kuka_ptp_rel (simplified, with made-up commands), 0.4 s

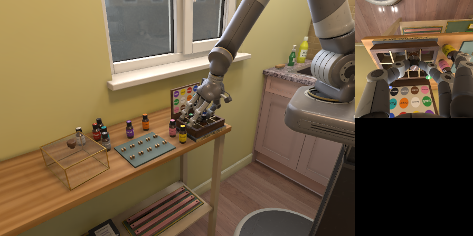R joints -40 21 -23 134 6 17 -63, 483 113 92, 23 -2 -97, 36 93 7, 18, tips 0 -21 175, 30 100 174, 0 20 178, -30 97 176. Torso joints 817. Base. Camera 64 930 543, 51 -73 -45, -83 -56 -1

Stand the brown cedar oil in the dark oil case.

PTP_REL {A1 -0.03, A2 -0.05, A3 -0.03, A4 0.05, A5 -0.02, A6 -0.01, A7 0.03}
GRIP(25.8)
SET_thumb({thumb_x 0.0, thumb_y -4.0, thumb_z 0.0})
SET_middle({middle_x 0.0, middle_y 2.9, middle_z 0.1})
